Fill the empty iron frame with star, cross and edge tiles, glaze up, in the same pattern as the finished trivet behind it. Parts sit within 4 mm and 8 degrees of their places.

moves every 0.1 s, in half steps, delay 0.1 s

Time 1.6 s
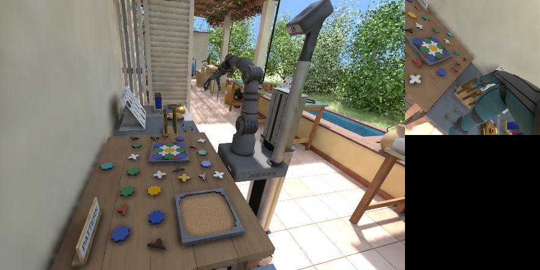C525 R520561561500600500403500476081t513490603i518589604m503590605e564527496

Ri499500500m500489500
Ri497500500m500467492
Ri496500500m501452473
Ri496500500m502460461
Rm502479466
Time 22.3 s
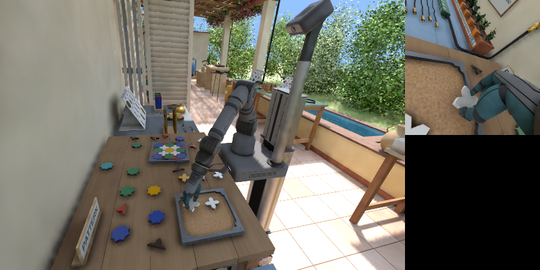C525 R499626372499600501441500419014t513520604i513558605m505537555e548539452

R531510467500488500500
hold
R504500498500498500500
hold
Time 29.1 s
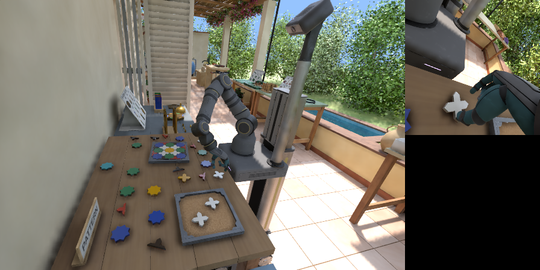C525 R528626431500600500596501472027t513512605i513567606m505537562e526541499

R500540502
R500542502
R500536502
R500528502
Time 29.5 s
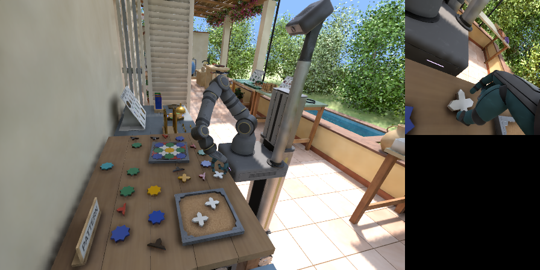C525 R528632431500600500596500472027t513512605i513567606m505537562e523543498

hold
hold
hold
hold
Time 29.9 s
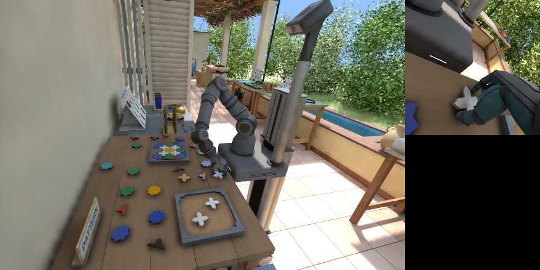C525 R528635431500600500596501472027t513512605i513567606m505537562e521545498

Rt500505500i500494500
hold
Rt500505500i500494500
Rt500505500i500493500
Rt500504500i500493500
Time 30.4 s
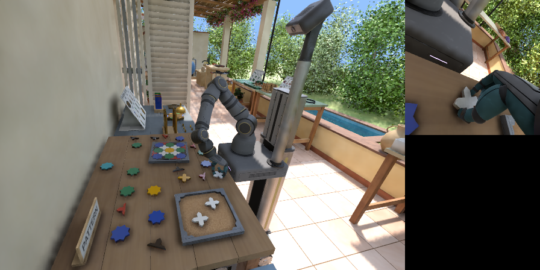C525 R528635431499600500596501472019t513517605i513561606m506537562e521545498

Rt500504500i500492500
Rt500502500i500496499
R498500500t500506499i501493498m500500499
Rt501510498i502491497m500500497
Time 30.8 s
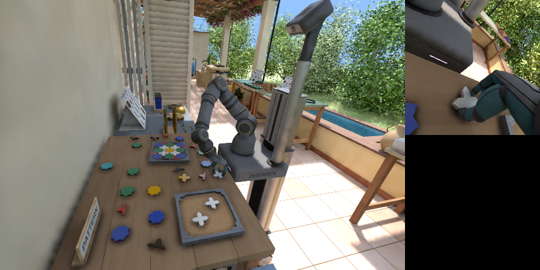C525 R528635431500600500596501472016t513518605i512557606m506537562e521545498

hold
R500492500t500511498i501490498m500500497
R500478500t500510498m500500497
R498462490
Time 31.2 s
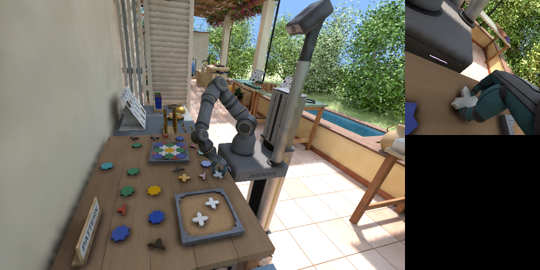C525 R528635431500600500596501471014t513519605i513556606m506537559e521545498

R497450472500502500500
R493452444500506498500m500500497
R490460416500510498500
R486474394500512500500
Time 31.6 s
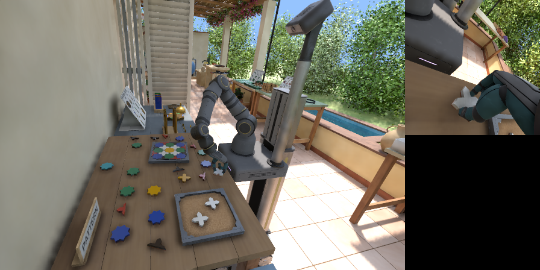C525 R527627426500600500595500470014t513519605i512556606m506537556e523543497

R487484378498514500500m500501498
R485492370498516500500
R485496366498516500500
R485498364498516500500
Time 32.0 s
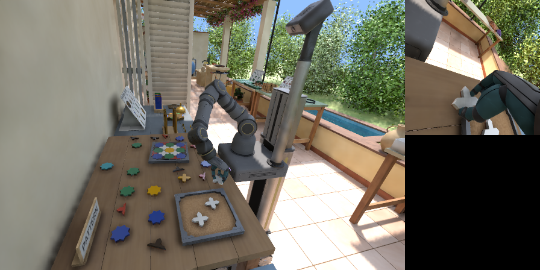C525 R525625406500600500593500462015t513519605i512556606m506538553e518547484

R485500364498516502500
R485504368498516502500
R487510376500514502500
R488516392500512500500
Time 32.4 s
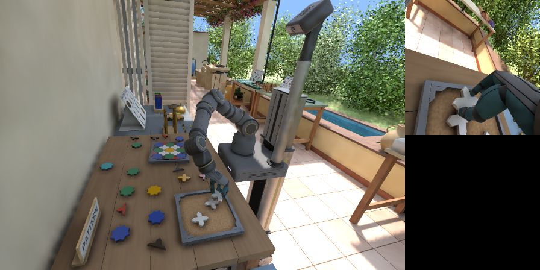C525 R523625383500600500589500455015t513519605i512556606m506538553e515555468

R490518412498510500500
R491516440498508502500
R495510468
hold
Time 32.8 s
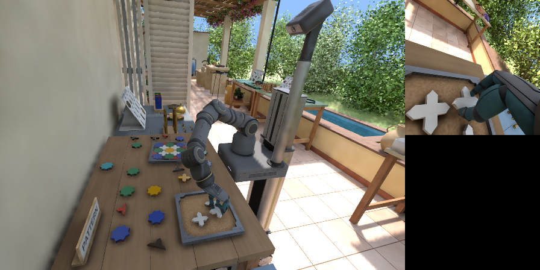C525 R521628369500600501587500450015t513519605i512556606m506538553e517564454

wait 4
R498498502
R498496502
hold
hold
R498498502
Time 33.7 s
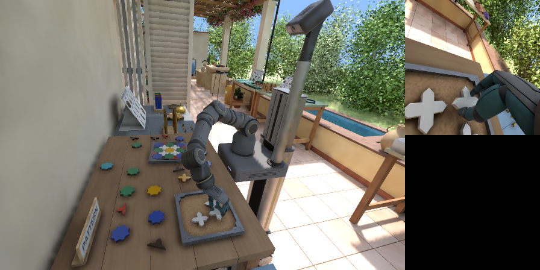C525 R521628368499600500586501449015t513519605i512556606m506538553e517565453

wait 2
R500502502
R500508500500502500500
R500516500
R500520500
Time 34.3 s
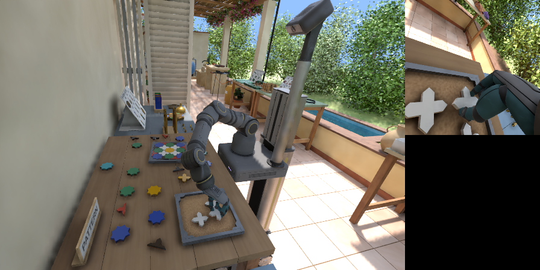C525 R521629368499600500586501449015t513519605i512556606m506538553e517565453

R500520502
R500518502
hold
hold
